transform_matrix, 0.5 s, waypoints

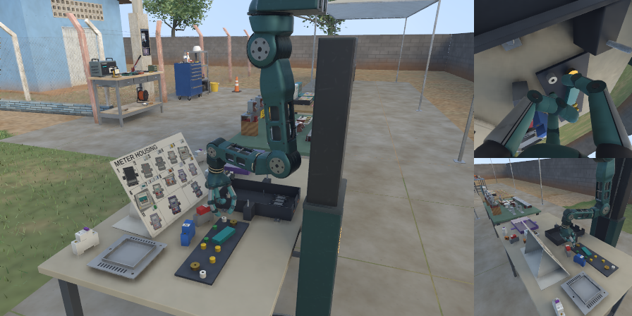R 250 -24 45, -30 30 -90, -64 64 43, 37, tips 0 29 106, 22 13 153, -22 13 152. Base. Camera -185 959 646, 34 -88 -34, -93 -36 0
matrix: -0.708 -0.637 -0.303 0.250 -0.706 0.642 0.300 -0.024 0.003 0.427 -0.904 0.045; gripper: 0.037; thumb: 0.000 0.029 0.106; index: 0.022 0.013 0.153; middle: -0.022 0.013 0.152
base: 0.000 0.000 0.000

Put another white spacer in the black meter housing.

matrix: -0.708 -0.641 -0.295 0.249 -0.706 0.641 0.301 -0.025 -0.003 0.422 -0.907 0.021; middle: -0.022 0.012 0.152
